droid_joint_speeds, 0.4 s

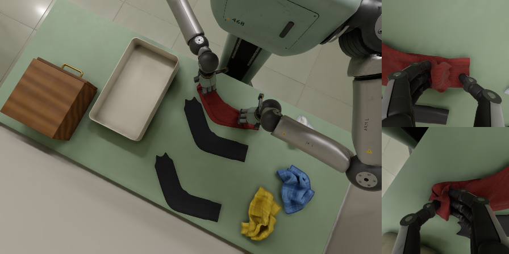R joints -27 31 -45 131 -1 -89 5, 175 -98 800, 3 3 -100, 66 75 4, 17, tips 0 -19 145, 23 15 146, 0 16 146, -23 16 146. L joints 67 38 -124 129 -58 -44 96, 231 166 799, 1 -3 -100, -24 97 -3, 55, tips 0 36 144, 23 -36 146, 0 -37 146, -23 -36 146. Torso joints 825. Base. Camera 508 -5 1783, -12 -6 -99, -46 89 0

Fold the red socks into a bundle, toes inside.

[0.02, -0.03, 0.00, -0.02, 0.00, -0.02, -0.01, 0.97, 0.000, 0.013, -0.003, 0.000, -0.014, 0.000, 0.000, -0.012, -0.001, 0.000, -0.008, -0.001, 0.00, 0.00, 0.00, 0.00, 0.00, 0.00, 0.00, 0.54, 0.000, 0.001, 0.003, 0.000, 0.000, 0.000, 0.000, 0.000, 0.000, 0.000, 0.002, -0.001, 0.000, 0.000, 0.000, 0.000]
